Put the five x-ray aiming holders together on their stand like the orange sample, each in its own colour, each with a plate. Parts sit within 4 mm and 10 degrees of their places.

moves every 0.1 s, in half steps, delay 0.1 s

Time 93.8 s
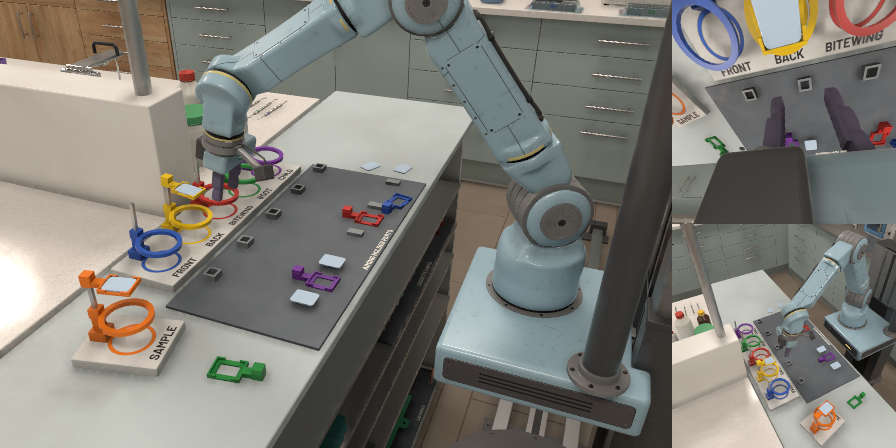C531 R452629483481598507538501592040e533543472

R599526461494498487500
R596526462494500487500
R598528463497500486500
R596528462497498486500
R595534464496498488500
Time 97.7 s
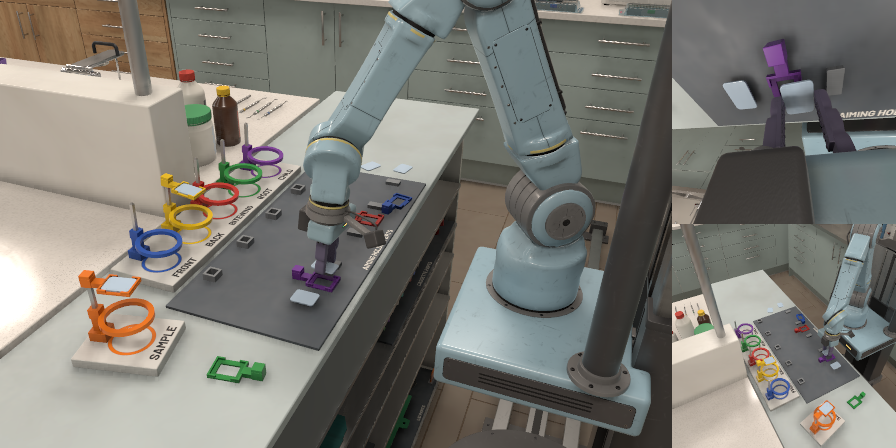C531 R493649456486599493538512592030e550534467

hold
hold
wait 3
R498506499500498500500
R497512501502496501500
R497512501
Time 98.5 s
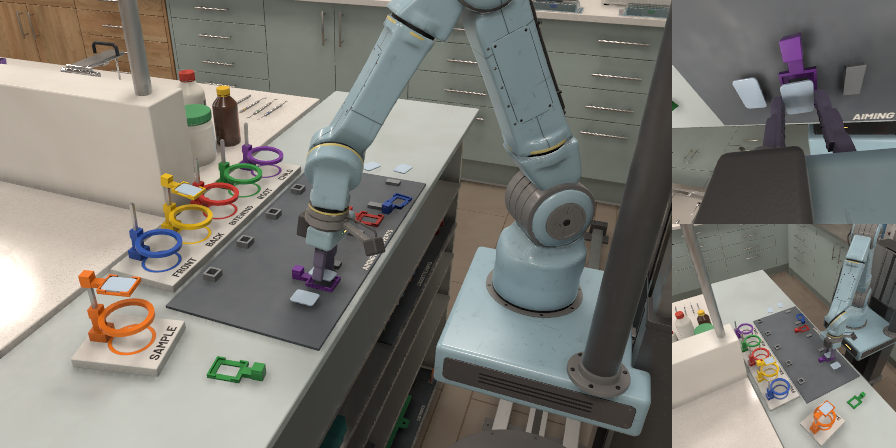C531 R493650454485598491538514592030e549534467

R500508500
R504504498498500499500
R507502497498500496500
R507502497496498488500
R503504499491496480500
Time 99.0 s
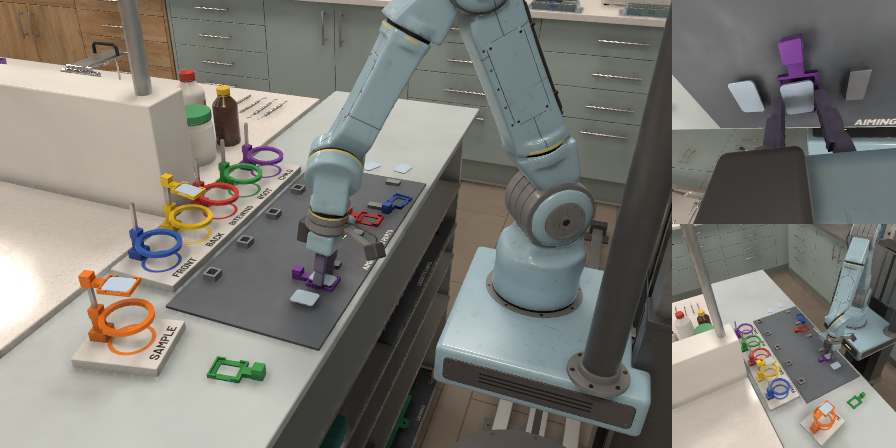C531 R493652454486599491537514592030e548535467

R502504504494498484500
R503502507502500494500
R503506502513500494500
R499510502523500491500
R498506499516500494500
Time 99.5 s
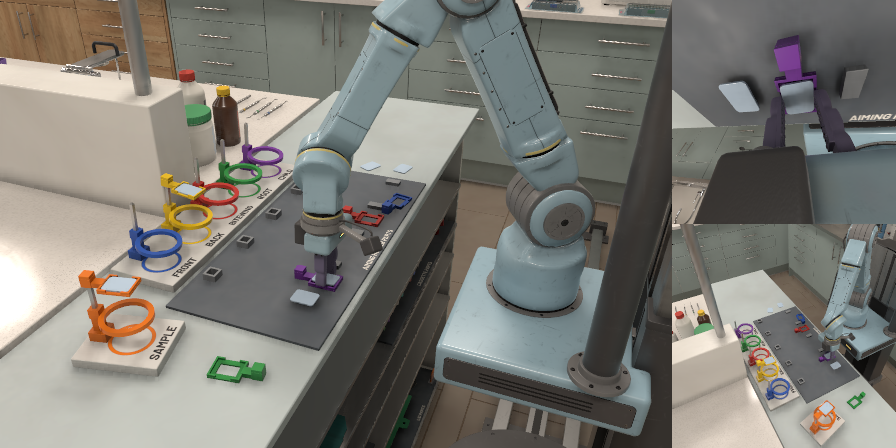C531 R494653454497600492537509593030e544537467

hold
R501500503
hold
hold
R500500500500500500505
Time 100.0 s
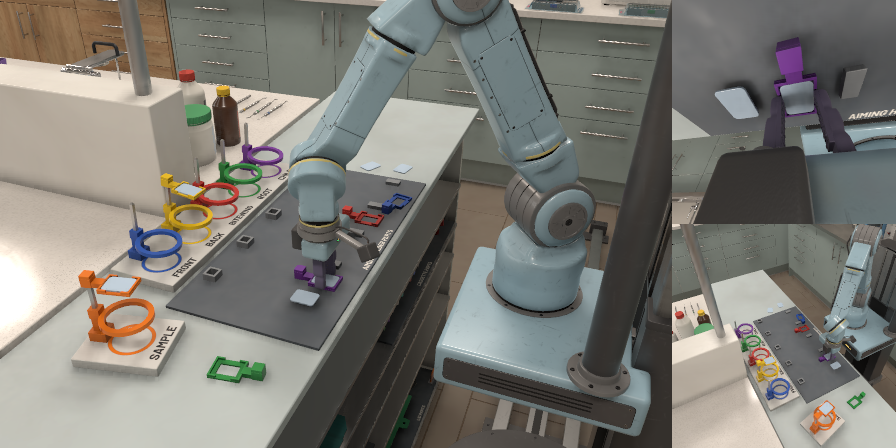C531 R494654454500600499537501593030e543538463

hold
hold
hold
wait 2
R498492499503500507500
R494486498506500513490
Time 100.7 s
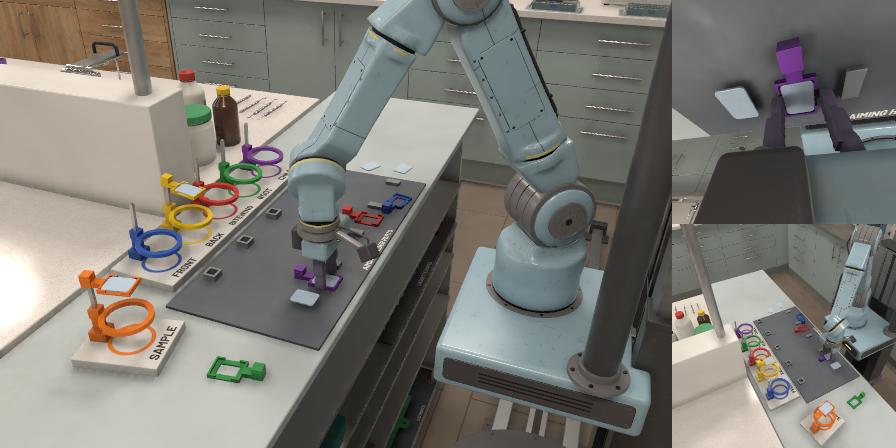C531 R494654454500600499537501593036e543538463

R484486506507500514500
R471492515507498514500
R461500520506498516500
R462504523506500516500
R471506519
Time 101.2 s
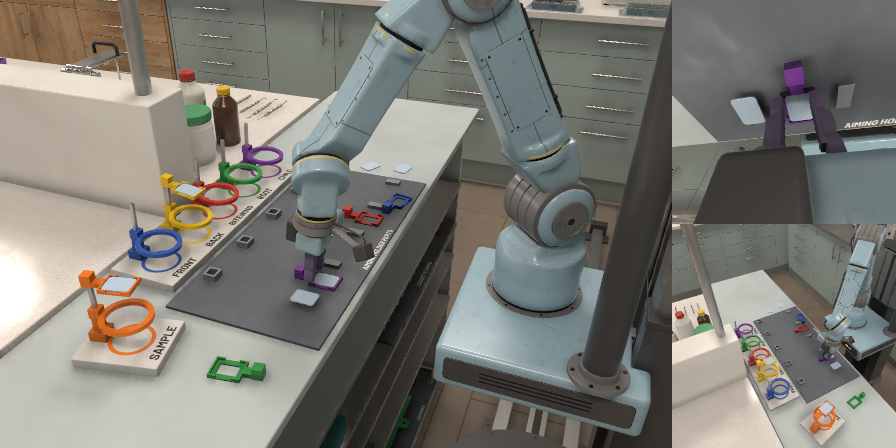C531 R488652457487599505536501593026e545537461

R484506514502500504500
R493504507
hold
R500500500
R500500500500500500474
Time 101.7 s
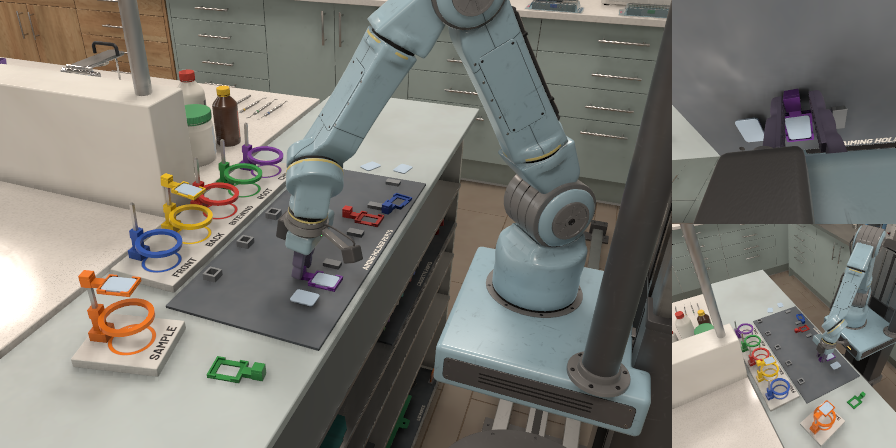C531 R484653460482598507536500593026e543538460

hold
hold
hold
hold
hold
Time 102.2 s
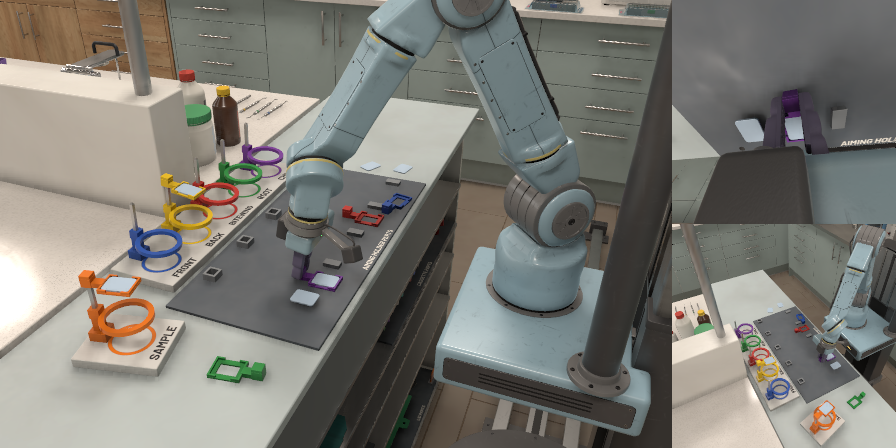C531 R484653460482598507536500593015e543538460

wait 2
R500488500
R499476502
R497474512
R493480526
R484480551
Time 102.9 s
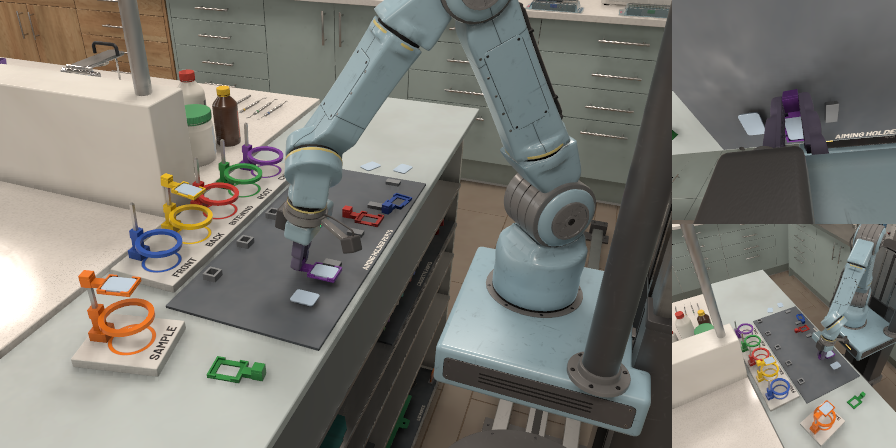C531 R483648462482598507536500593015e546537462

R477476576
R472472591
R471472596500502500500
R471474596
R469474599
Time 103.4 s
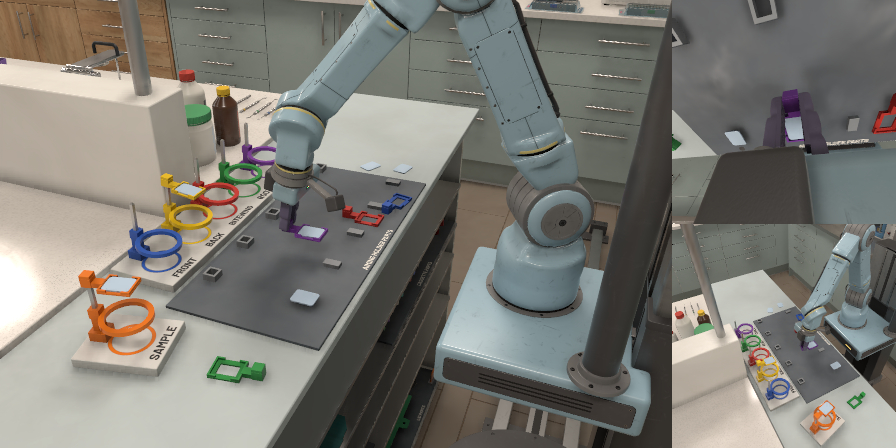C531 R477641484482598507537500593015e546536472

R470474598
R471474596500502500500
R471474596
R471474596
R469474599
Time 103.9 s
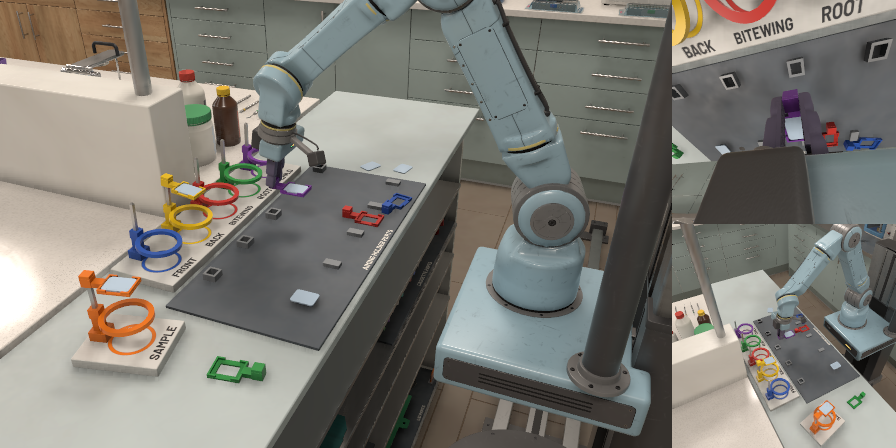C531 R469634511483598507537500593015e542538484

R470476598
R470476598500502500500
R470474598e471526541
R471474596e470530543
R470476595
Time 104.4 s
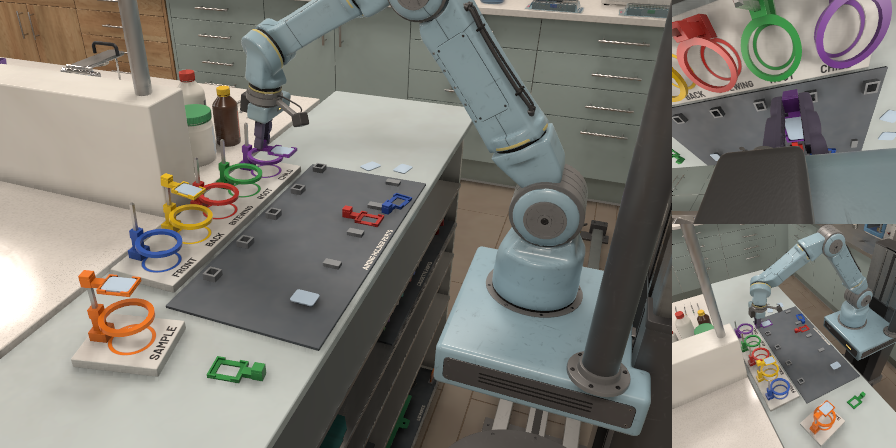C531 R461627539483598507538500592015e536544496

R470476598499502502500
R471476596
R476478582
R480484564
R489490536
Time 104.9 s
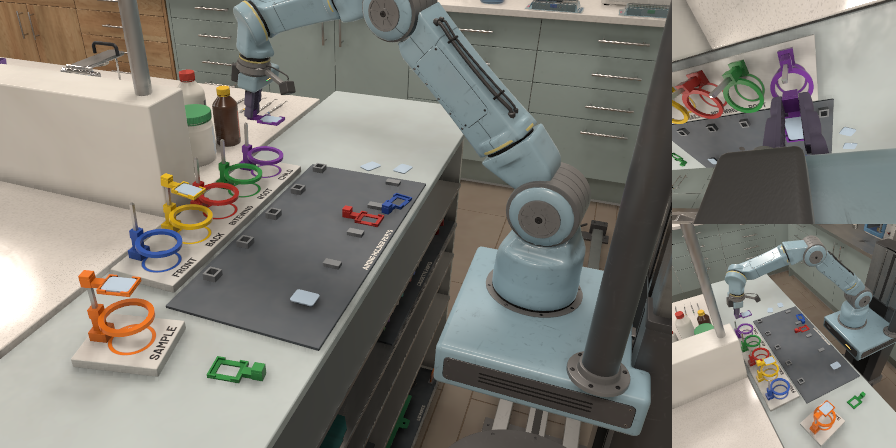C531 R454621563483598506539501592015e528555510

R496496514
hold
hold
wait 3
R494504487504502505500
R490506475506502509500
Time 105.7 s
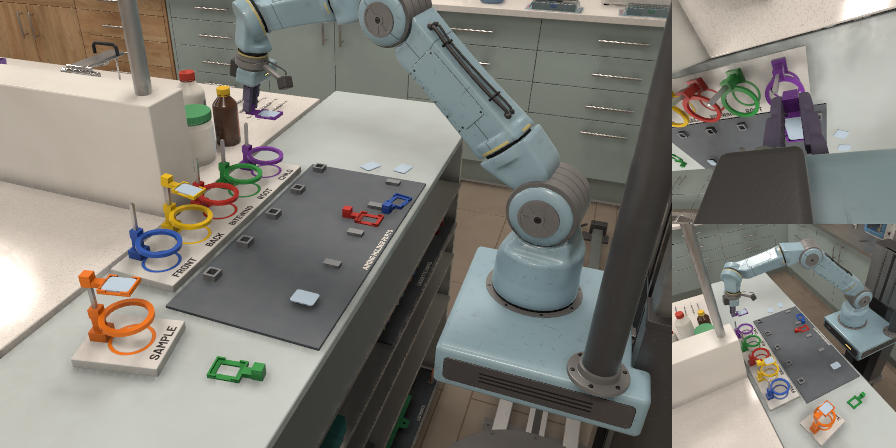C531 R453620566483598507539500592015e526558514

R492508476505500508500
R494512484
R495514492
R498516499
R501518503502502501500
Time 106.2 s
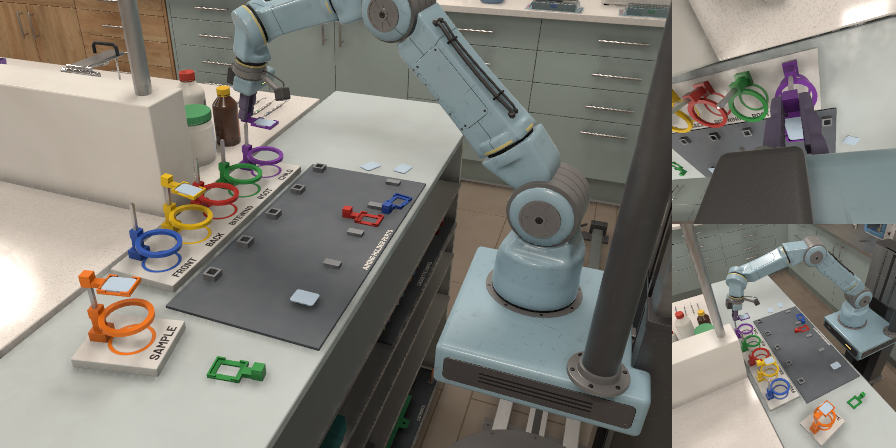C531 R451623561478597510539500592015e527555510

R500518500501502503500
R499512497501500503500
R500508500501500503500
hold
R502502501502500501500
